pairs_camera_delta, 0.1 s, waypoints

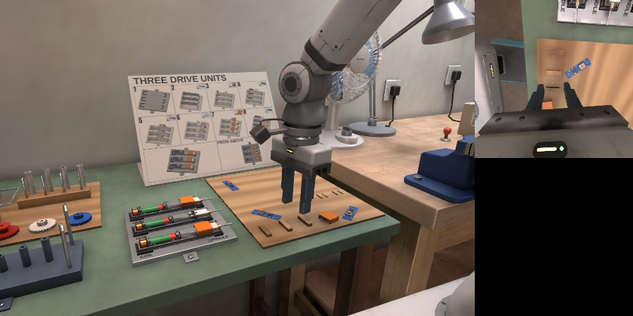R 113 84 597, -1 94 33, -53 -28 80, 39. Camera 1172, 0 -94 -33

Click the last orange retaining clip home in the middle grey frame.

position x=+64 y=-6 z=+14 rotation rx=+0.2 ry=-1.5 rz=-1.0
